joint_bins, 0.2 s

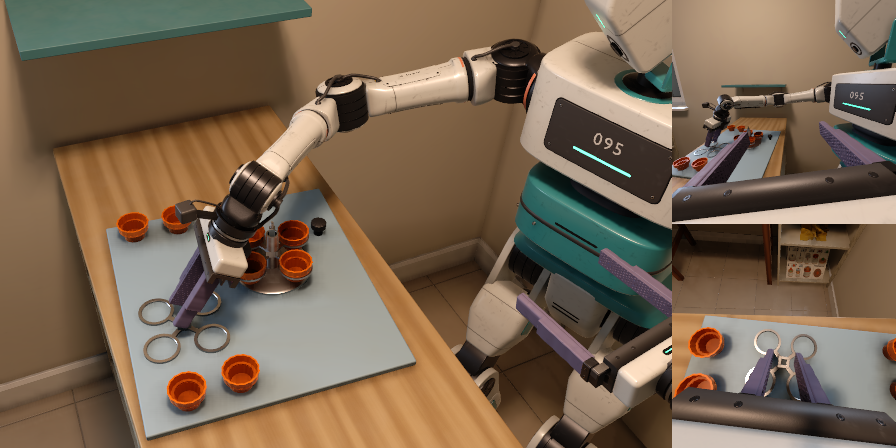R joints 77 37 -71 64 -127 76 53, 699 -359 56, 45 -22 -87, -44 -90 0, 38. L joints 39 35 -11 98 -50 90 -44, 402 105 282, -25 -97 -7, -96 23 14, 128. Torso joints 310. Camera 1064 322 901, -54 -52 -66, -72 69 5

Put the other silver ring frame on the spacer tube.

127 127 128 127 128 127 128 76 128 128 128 128 128 128 128 255 128
